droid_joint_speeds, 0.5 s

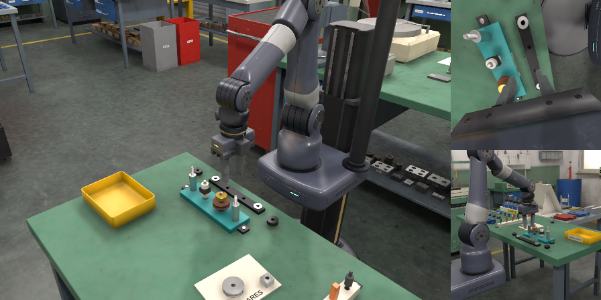R joints -8 16 100 0 63 -82, 417 51 910, 0 0 -100, -100 0 0, 42. Torso joints 397. Base. Camera 999 660 1475, -58 -64 -51, -74 67 1

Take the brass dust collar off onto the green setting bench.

[-0.07, 0.28, -0.40, 0.00, 0.12, 0.07, 0.62, 0.000, 0.000, 0.000, 0.000]
